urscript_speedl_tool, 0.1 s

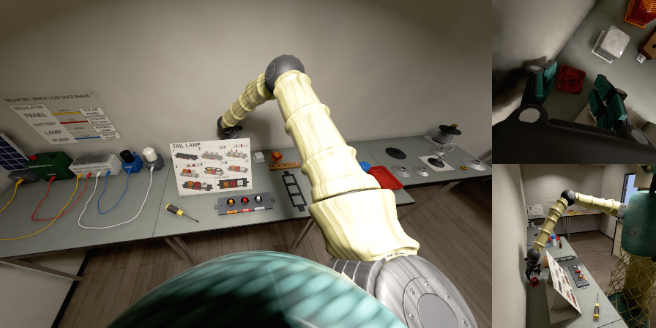R -43 712 831, 32 93 18, 49 0 -87, 68. Base. Head -22 46. Camera 806, 0 72 69, 100 0 0

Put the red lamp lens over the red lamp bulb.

speedl(in_tool([-0.010, -0.005, 0.028, 0.00, 0.00, 0.00]), a=5)
rq_move(100)
set_base([0.000, 0.000, 0.00])
set_head([0.00, 0.00])
